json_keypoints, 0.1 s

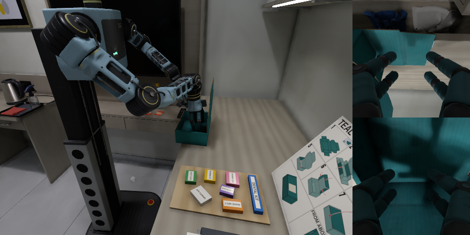R 448 65 921, 17 -3 -99, 16 99 0, 49, tips 19 -33 131, 19 33 131, -19 33 131, -19 -33 131. L 401 317 927, 50 -10 -86, 15 99 -3, 44, tips 19 30 131, 19 -30 131, -19 -30 131, -19 30 131. Base. Camera 420 -767 1389, -9 88 -46, 100 8 -2
{"right": {"points": [427.7, 68.4, 1038.9, 442.2, 30.5, 920.8, 453.3, 98.8, 920.5], "thumb": [18.8, -32.5, 130.9], "index": [18.6, 32.9, 130.8], "middle": [-18.6, 32.8, 131.1], "ring": [-18.6, -33.4, 130.9]}, "left": {"points": [340.4, 329.0, 1029.4, 405.8, 348.6, 925.7, 396.1, 285.1, 927.5], "thumb": [19.0, 30.2, 131.0], "index": [18.6, -30.3, 130.7], "middle": [-18.6, -30.1, 130.9], "ring": [-18.6, 30.4, 130.8]}, "base": [0.0, 0.0, 0.000]}

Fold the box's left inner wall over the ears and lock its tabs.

{"right": {"points": [426.7, 66.9, 1004.2, 442.1, 29.2, 886.0, 453.2, 98.0, 886.1], "thumb": [18.7, -32.7, 130.9], "index": [18.6, 33.0, 130.7], "middle": [-18.6, 33.8, 131.0], "ring": [-18.6, -33.3, 131.5]}, "left": {"points": [300.6, 364.9, 983.7, 371.0, 382.8, 882.9, 360.6, 319.2, 885.0], "thumb": [19.0, 30.0, 130.9], "index": [18.6, -30.6, 130.8], "middle": [-18.6, -30.5, 130.6], "ring": [-18.6, 31.0, 130.7]}, "base": [0.1, 0.1, 0.000]}
